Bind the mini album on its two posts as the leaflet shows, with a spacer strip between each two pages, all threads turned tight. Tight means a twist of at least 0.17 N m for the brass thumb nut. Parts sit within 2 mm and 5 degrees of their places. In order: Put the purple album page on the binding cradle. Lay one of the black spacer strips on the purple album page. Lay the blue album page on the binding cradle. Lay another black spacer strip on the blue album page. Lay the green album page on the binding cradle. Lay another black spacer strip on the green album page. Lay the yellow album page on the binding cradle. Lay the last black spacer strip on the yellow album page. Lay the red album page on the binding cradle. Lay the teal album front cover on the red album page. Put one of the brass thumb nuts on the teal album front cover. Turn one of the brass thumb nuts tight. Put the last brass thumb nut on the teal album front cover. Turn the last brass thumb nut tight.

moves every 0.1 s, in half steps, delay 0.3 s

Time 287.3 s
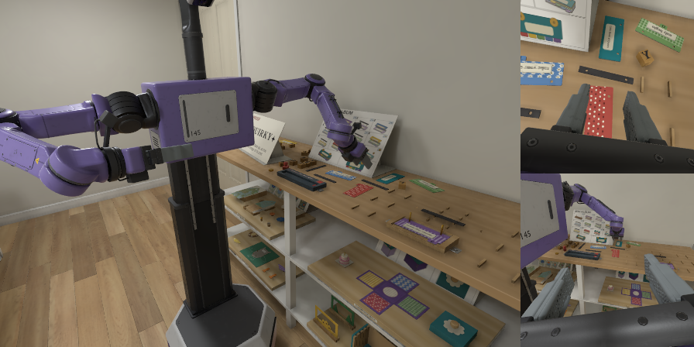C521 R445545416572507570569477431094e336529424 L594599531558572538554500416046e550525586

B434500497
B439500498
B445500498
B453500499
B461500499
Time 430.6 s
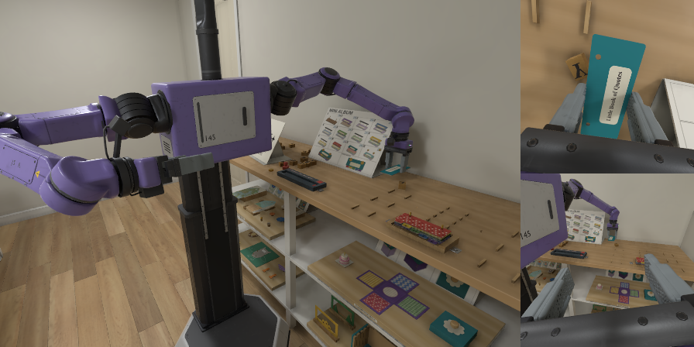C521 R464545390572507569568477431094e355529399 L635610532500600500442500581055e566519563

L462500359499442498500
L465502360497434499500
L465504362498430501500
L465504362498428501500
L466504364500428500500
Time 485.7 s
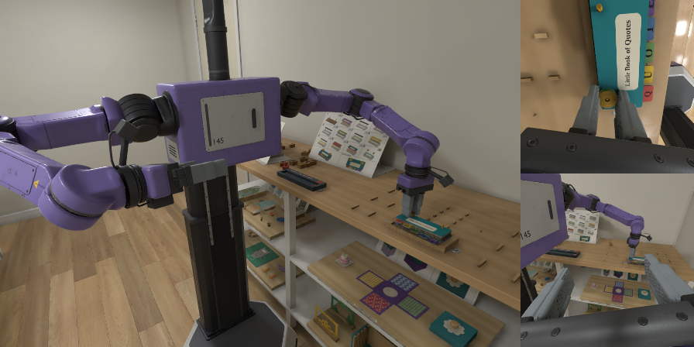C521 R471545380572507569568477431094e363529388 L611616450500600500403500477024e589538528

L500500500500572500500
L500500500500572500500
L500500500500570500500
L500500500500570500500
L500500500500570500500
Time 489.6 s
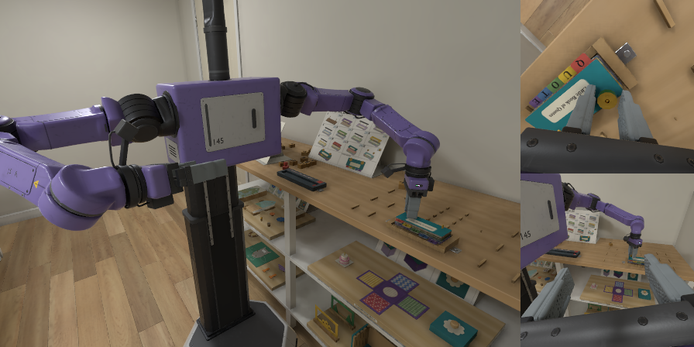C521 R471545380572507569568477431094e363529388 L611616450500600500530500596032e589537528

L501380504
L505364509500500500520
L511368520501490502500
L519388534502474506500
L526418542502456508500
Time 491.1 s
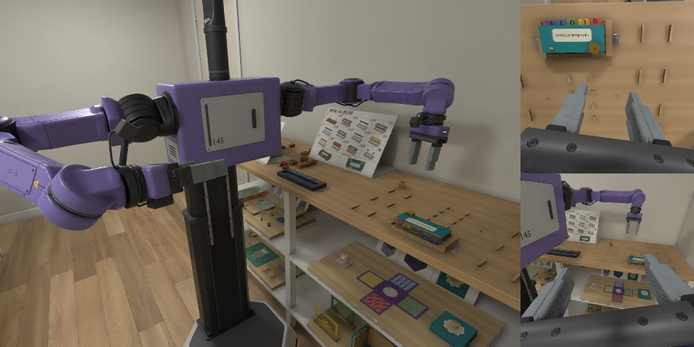C521 R471545380572507569568477431094e363529388 L621581465488599494454500589052e584528540

L530498534490422509500
L531498536490422508500
L530498534487424506500
L530498534487424504500
L531498536487422504500
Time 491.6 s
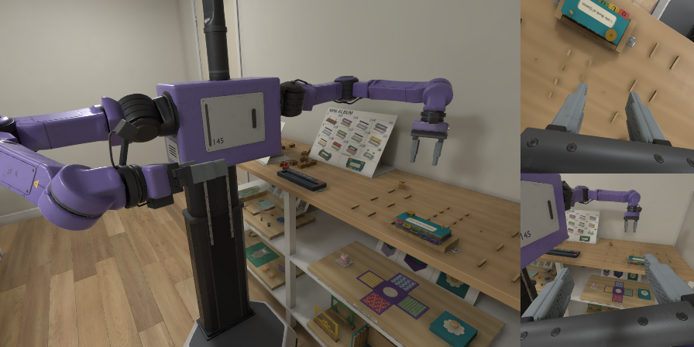C521 R471545380572507569568477431094e363529388 L627581471488598482416500555052e580525545

L531498538486422502500
L531498538487422500500
L531498538487422500500e460488538
L531498538487422498500e461492536
L530498541487422498500e461490534
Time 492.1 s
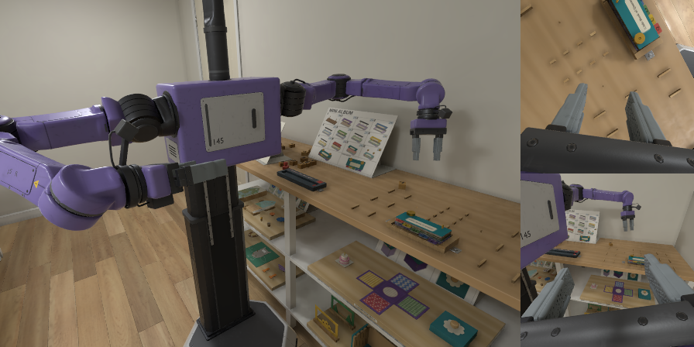C521 R471545380572507569568477431094e363529388 L633580478498595470400500507052e574524553

L531498543486422496500
L529498543487422494500
L529498545487422494500
L529498545489422491500
L529498545489422491500
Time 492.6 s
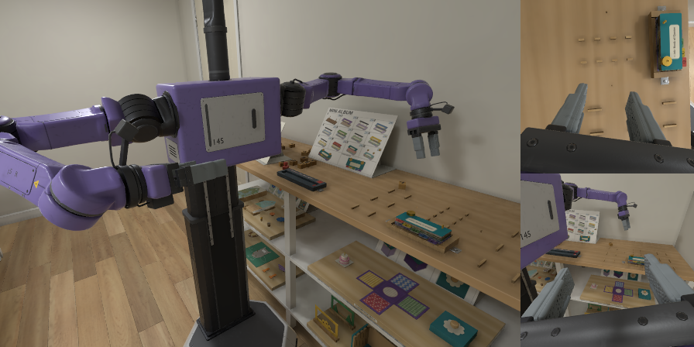C521 R471545380572507569568477431094e363529388 L639580486516592466409500458052e566523559

L530498547491422490500
L529498549491422490500
L529498551492422488500e482492510
L530498553494422487500
L531498555496422487500
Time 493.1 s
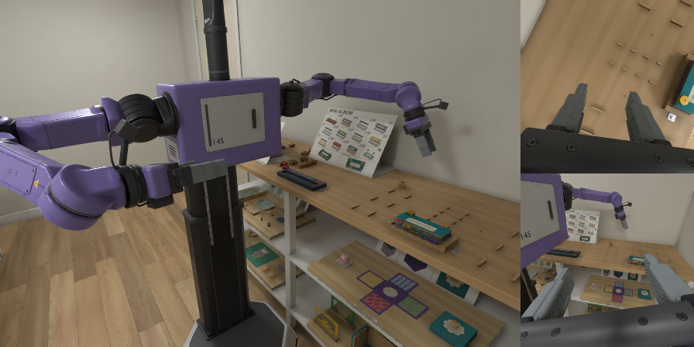C521 R471545380572507569568477431094e363529388 L644580494537589473442500419052e560523563

L531496557498422486500
L530498560498424486500
L529498558500428487500
L524498549501444489500
L514498531500464494500
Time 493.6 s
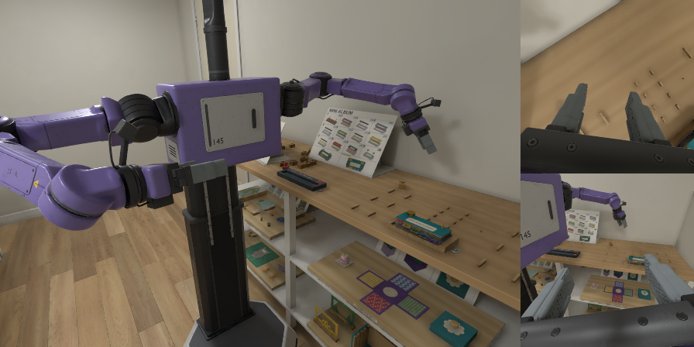C521 R471545380572507569568477431094e363529388 L650580505553584494488500401052e559522564

L507498515501482496500
L502500506
hold
hold
hold
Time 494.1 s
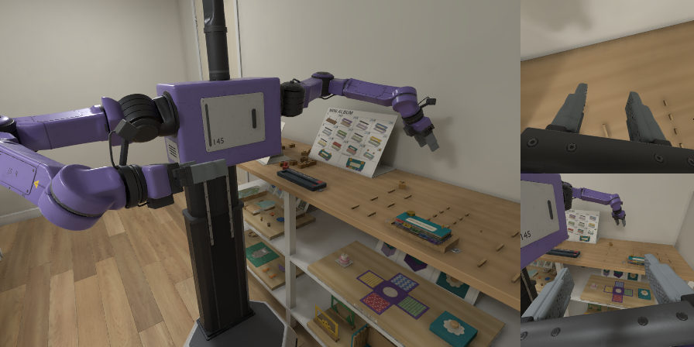C521 R471545380572507569568477431094e363529388 L653579511557582507513500401052e561522563

B498500500
B493500500
B486500500
B479500500
B472500500
B464500500
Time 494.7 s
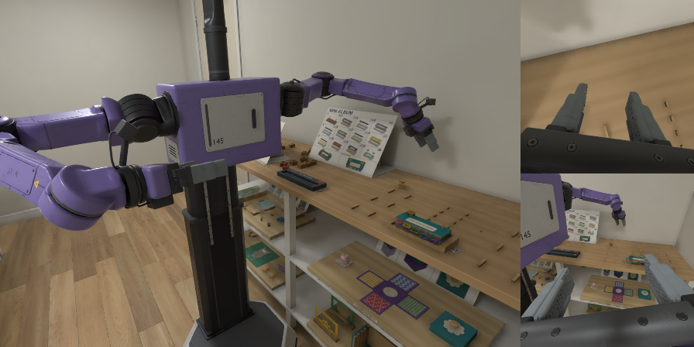C521 R471545380572507569568477431094e361529390 L652580512557582508514500401052e559522565

B458500500
B452500500
B446500500
B441500500
B437500500
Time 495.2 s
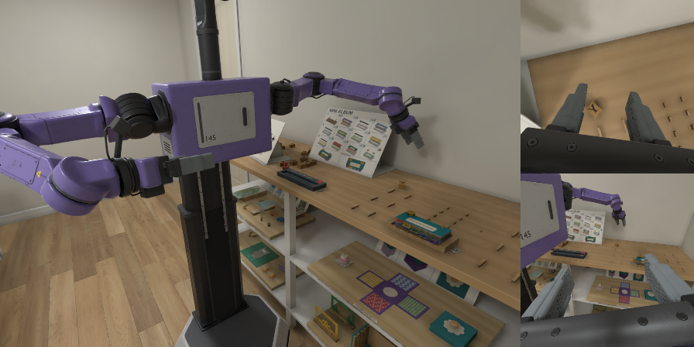C521 R461545395572507569568477431094e351529406 L643580526557582508514500401052e549522581

B433500500
B429500500
B426500500
B424500500
B422500500
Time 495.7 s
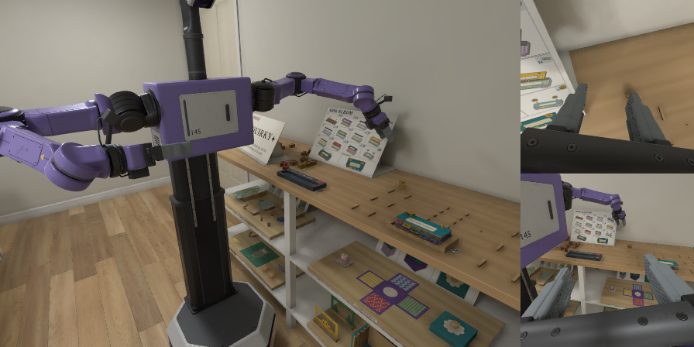C521 R444545421572507569568477431094e333529433 L626580552557582508514500401052e531522608

B422500500
B422500500
B423500500
B424500500
B426500500
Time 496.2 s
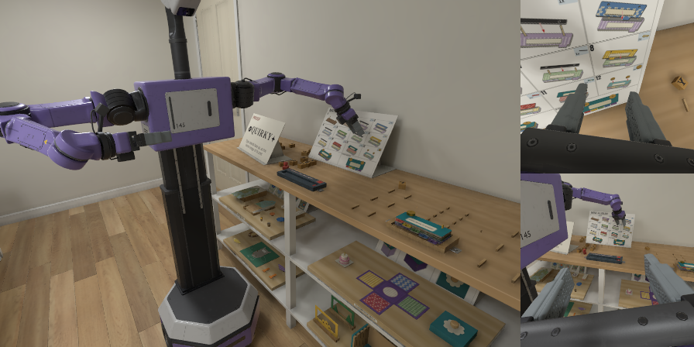C521 R422545454572507569568477431094e312529465 L604579585557582508514500401052e510522641

B429500499
B432500499
B436500500
B441500500
B447500500
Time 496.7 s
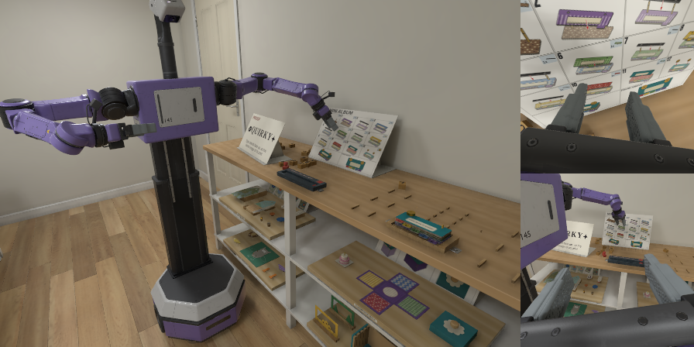C521 R402545486572507569568477431094e291529497 L583579617557582508514500401052e489522671

B452500500
B458500500
B465500500
B472500500
B479500500
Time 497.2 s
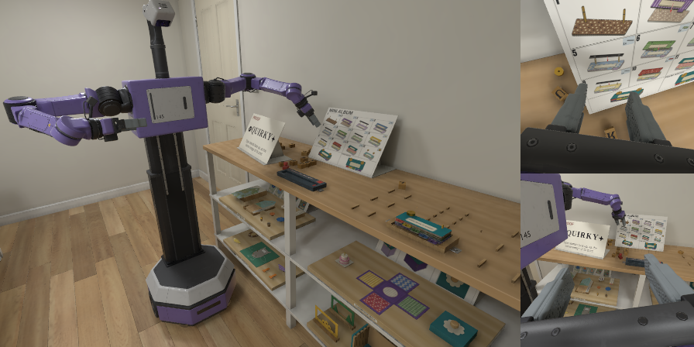C521 R386545509572507569568477431094e276529519 L568579640557582508514500401052e475522694

B486500500
B493500500
hold
hold
hold
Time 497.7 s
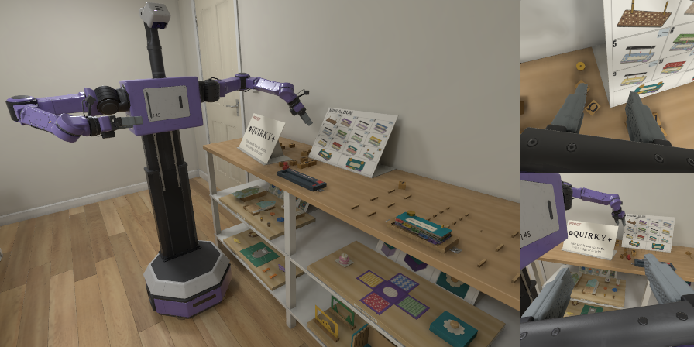C521 R380545519572507569568477431094e271529527 L561579650557582508513500401052e469522702

hold
hold
L502510518
L504522539
L510540564
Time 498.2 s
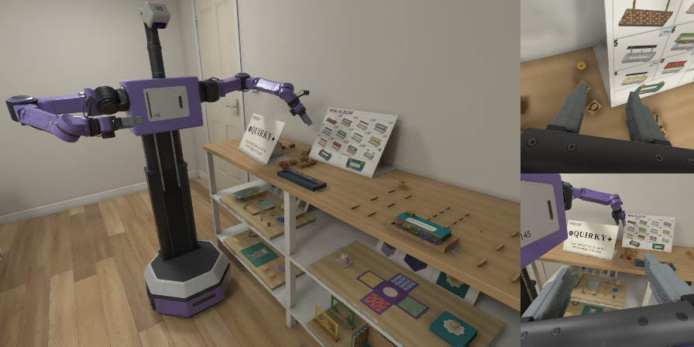C521 R380545518572507569568477431094e271529527 L562579649557582508514500401052e469522702

L514554582
L524574587
L533590582
L543600562
L549602541
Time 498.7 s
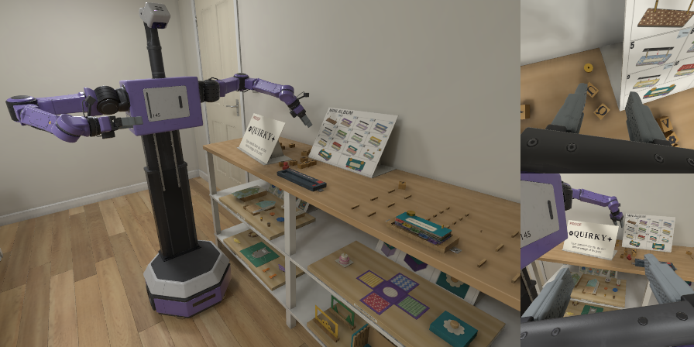C521 R380545518572507569568477431094e271529527 L563585658557582508514500401052e466523704

L549596522
L546586512e550518465
L538572507
L531558505
L521538501
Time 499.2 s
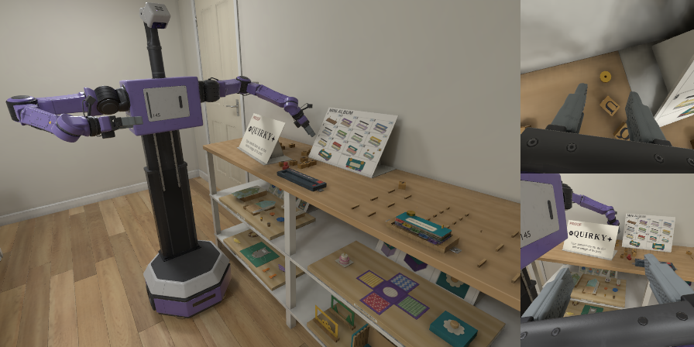C521 R380545518572507569568477431094e271529527 L572604668557582508514500401052e472528700

hold
hold
hold
L500500500
hold
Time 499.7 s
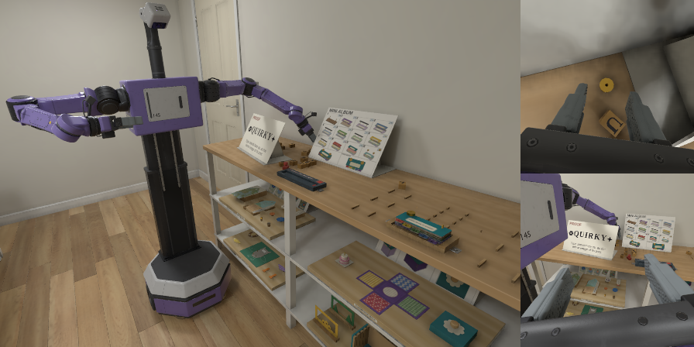C521 R380545518572507569568477431094e271529527 L577613669557582508514500401052e477530697

L503502501500500500480
L513514502
L524526503
L535538503
L537544503
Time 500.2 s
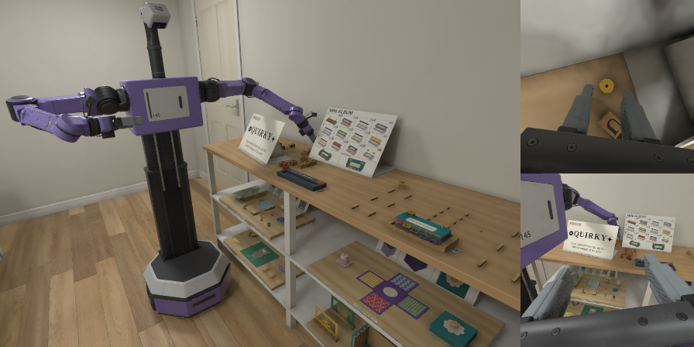C521 R380545519572507569568477431094e271529527 L577613669557582508513500401032e478530696

L533542504
L527538504
L518532503
L509524501
L504516501
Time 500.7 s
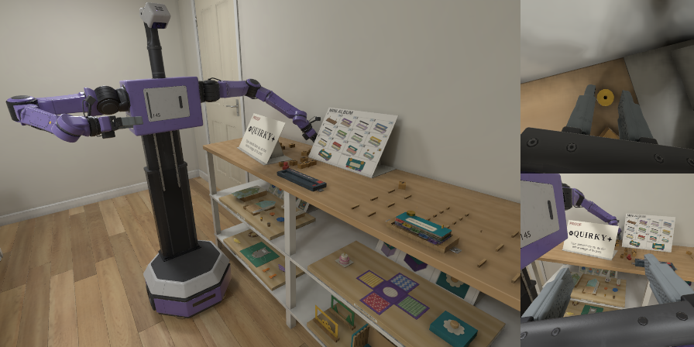C521 R380545518572507569568477431094e271529527 L583621670557582508514500401032e484532690

hold
hold
hold
hold
L500500500500500500468
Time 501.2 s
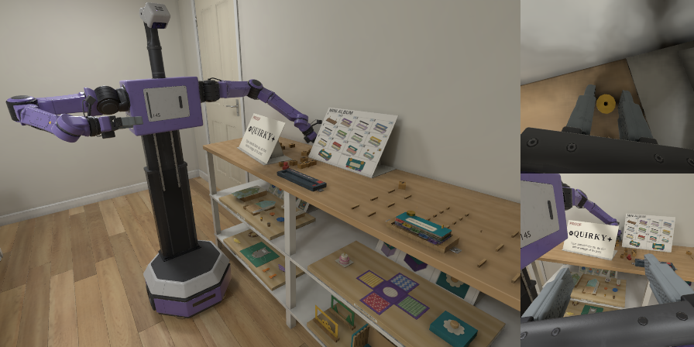C521 R380545519572507569568477431094e271529527 L584624670557582508514500401032e486533687

hold
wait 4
L496484499
L490464501
L479440501
L468418500
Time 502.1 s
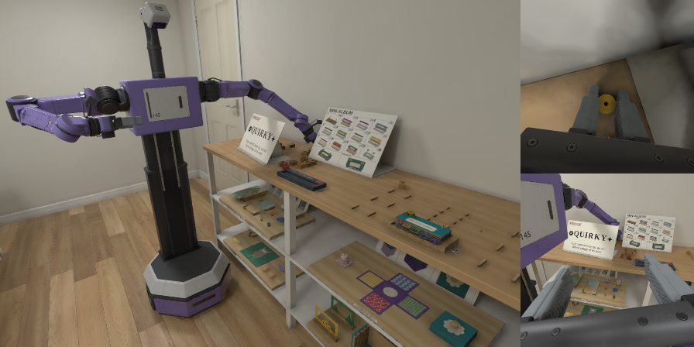C521 R380545519572507569568477431094e271529527 L584624670557582508514500401024e486533687

L452400495
Re498500501 L438386491e429470561
L427378482
L424376472
L426378455
